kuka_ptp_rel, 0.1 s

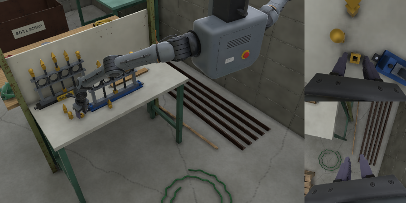R joints 123 70 -115 117 -76 9 -75, 460 -348 375, 22 14 -97, 54 -84 0, 27. L joints 64 59 -120 39 -27 21 -59, 452 720 26, 23 12 -97, 48 -88 1, 44. Torso joints 469. Base. Camera -948 842 1260, 68 -31 -66, -45 -89 -5

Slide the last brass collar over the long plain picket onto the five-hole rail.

L: PTP_REL {A1 -0.10, A2 -0.10, A3 -0.01, A4 -0.19, A5 0.07, A6 0.10, A7 0.04}
